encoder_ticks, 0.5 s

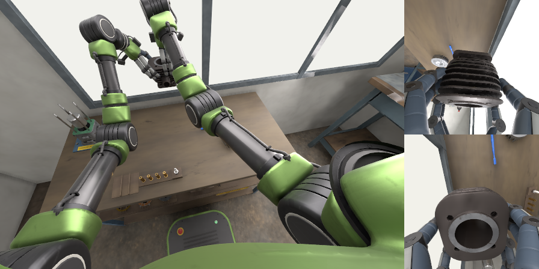R joints -20 72 60 -13 -94 -165, 767 1 347, -1 0 -100, -100 0 1, 97, tips 0 -56 146, 12 58 147, -12 58 147. L joints -3 60 76 24 -89 -153, 767 63 337, 0 -58 -82, 100 1 0, 93, tips 0 55 145, 12 -52 147, -12 -58 146. Torso joints 514. Base. Camera 110 -15 709, 55 -12 -82, -22 -98 0
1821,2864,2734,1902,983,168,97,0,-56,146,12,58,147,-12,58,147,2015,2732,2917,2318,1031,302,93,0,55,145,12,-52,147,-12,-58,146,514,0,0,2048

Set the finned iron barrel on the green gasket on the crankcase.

1817,2867,2735,1899,979,168,83,0,-23,144,12,28,146,-12,27,146,2018,2731,2922,2324,1027,302,78,0,20,142,12,-27,145,-12,-26,145,515,-2,24,2048
